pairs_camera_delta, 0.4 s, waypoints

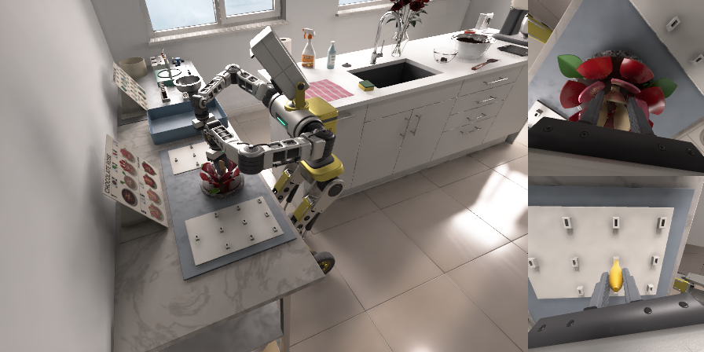R -296 -202 1487, 10 75 66, 81 -44 38, 22. L -186 -31 1265, 8 77 63, -61 54 -58, 41. Base. Camera 895, -5 -76 -65

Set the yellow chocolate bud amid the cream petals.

R: position x=-1 y=-8 z=-7 rotation rx=-0.2 ry=-0.2 rz=+0.7 grip=-4 | L: position x=+0 y=+0 z=+0 rotation rx=-0.4 ry=+0.1 rz=-0.1 grip=-5 | base forward=+0 left=+0 turn_left=+0.0
